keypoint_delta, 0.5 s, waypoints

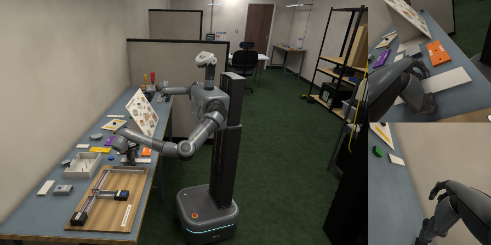R -337 675 2012, -49 74 46, -87 -39 -31, 30, tips 18 14 108, 27 78 109, 6 44 75, -13 40 67. L -275 808 1162, 27 96 0, 13 -4 -99, 19, tips 17 -22 107, 26 -72 108, 6 -44 70, -13 -40 63. Base. Camera 1626, 1 42 91, 100 -2 0

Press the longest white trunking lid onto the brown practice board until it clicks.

R499500500504502501497499498t500500500i500500500m500500499r500499501 L499480496498500515503499485t502478493i498521491m500500495r500500495
